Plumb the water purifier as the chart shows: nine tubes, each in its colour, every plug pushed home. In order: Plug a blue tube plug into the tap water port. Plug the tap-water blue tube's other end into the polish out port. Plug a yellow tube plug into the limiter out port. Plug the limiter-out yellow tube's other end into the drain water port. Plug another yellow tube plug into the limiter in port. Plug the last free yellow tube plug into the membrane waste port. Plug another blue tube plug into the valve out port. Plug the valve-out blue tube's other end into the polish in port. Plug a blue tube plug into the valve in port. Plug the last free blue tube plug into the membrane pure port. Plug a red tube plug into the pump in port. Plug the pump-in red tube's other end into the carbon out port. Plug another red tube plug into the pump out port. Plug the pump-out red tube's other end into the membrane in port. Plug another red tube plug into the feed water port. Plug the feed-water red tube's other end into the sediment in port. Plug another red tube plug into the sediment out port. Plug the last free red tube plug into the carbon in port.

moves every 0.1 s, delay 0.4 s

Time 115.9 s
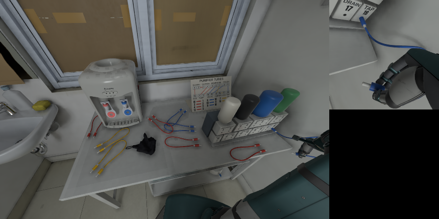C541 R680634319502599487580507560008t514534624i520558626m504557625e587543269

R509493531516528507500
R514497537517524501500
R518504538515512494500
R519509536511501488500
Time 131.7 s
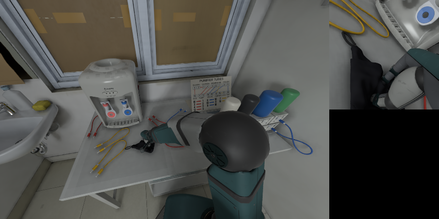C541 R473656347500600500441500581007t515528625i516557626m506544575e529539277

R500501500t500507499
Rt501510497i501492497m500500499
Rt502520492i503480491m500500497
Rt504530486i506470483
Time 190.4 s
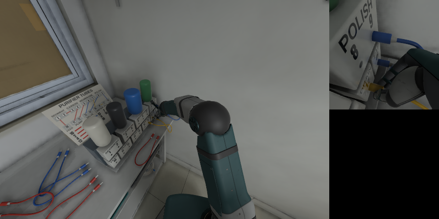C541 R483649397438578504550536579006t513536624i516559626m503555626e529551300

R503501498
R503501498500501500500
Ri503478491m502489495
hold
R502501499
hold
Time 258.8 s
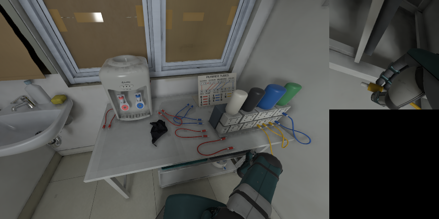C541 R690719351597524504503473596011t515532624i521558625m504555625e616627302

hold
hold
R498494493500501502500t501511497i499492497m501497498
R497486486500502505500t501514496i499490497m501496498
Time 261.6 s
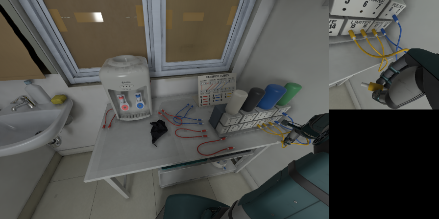C541 R663626332491599494583511555007t515534624i520558625m504555625e577539269

R528499531519518494500
R534504529519509486500
R533507527516503484500
R529509526513501485500
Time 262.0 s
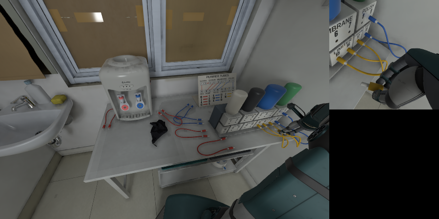C541 R665621344478595523597518518007t515534624i520558625m504555625e580541273

R519512525508499490500
R510514523504498494500
R504512518502498497500
R502509513501498499500
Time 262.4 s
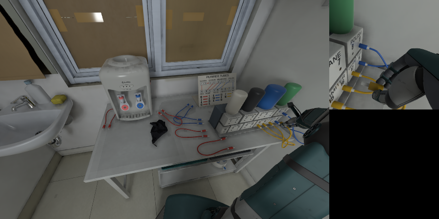C541 R679622357497588547600499508007t515534624i520558625m504555625e585545277

R500505507
hold
hold
hold
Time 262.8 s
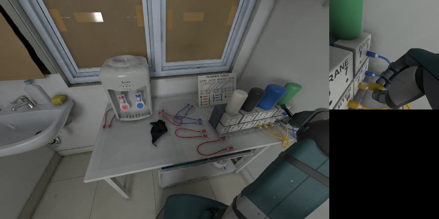C541 R683627366502585552599491510007t515534624i520558625m504555625e591550283

R500500503499500501500
R499500506499500503500
R499500507498500504500
R499500507498500504500
R499500507498500504500
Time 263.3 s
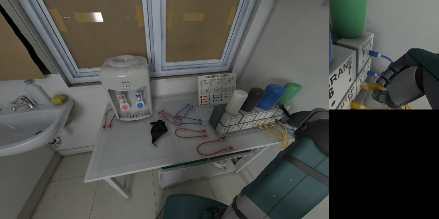C541 R683628367502585552599491511007t515534624i520558625m504555625e591551284

R499500507498500504500
R499500506
R499499505500500501500
R499499505
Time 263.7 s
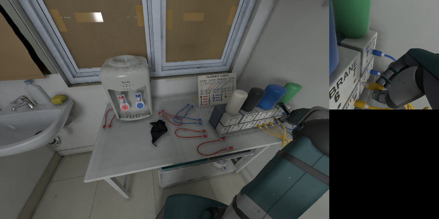C541 R683628370497586550599497511007t515534624i520558625m504555625e592553286

R499500505500499500500
hold
hold
hold
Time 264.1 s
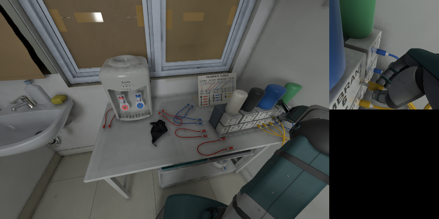C541 R682628373494587549599501511007t515534624i520558625m504555625e593555287

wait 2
R499500501t502522491i500485494m501492496
R498500502t503525490i499483493
R497500505500499500500
R496500508
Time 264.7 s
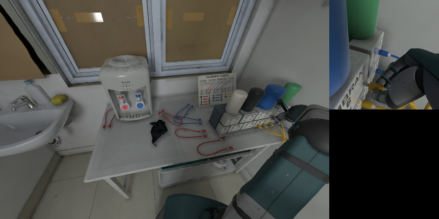C541 R682628374494587549599501512007t515534624i520558625m504555625e594555288

R496500510500499500500m500491496
R498500509500499500500i501482493
R498500509
R497501509500499500500
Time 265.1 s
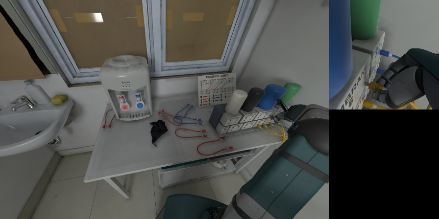C541 R681628375493587549599501513007t515535624i519558625m505555625e593555288

R496501508
hold
hold
R497500506
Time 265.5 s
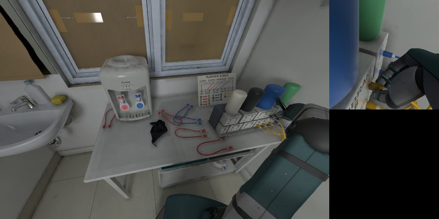C541 R681628377492587549599501514006t515535624i522558626m504554625e593556289

hold
R498500503
R499500499500500499500
R500500497
R500500498500500500500
Rt502525490
R500500499
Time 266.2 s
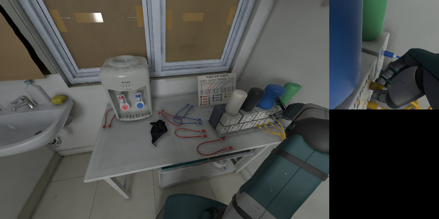C541 R681628377492587549599501514006t515536624i522558626m504554625e593556290

R500500499500500500500
Rt502522491i497483493m501493496
Rt500510496i498493497m500502498
R500496498t499495500i499505499m500510500
R501490496t499490501i500509500m500513501
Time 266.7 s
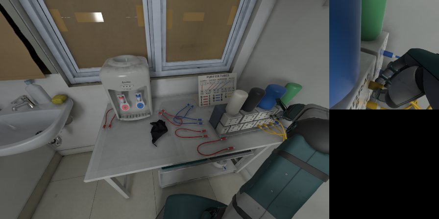C542 R681628376493587549599500513006t516536624i523559626m504554625e594556289

R500480491500501500500t499489501i499509500m500512501
R498473485500502500500t499493500i499505500m500506500
R497468478500502500500t500498500
R497465471500503500500
R497468469500504500500
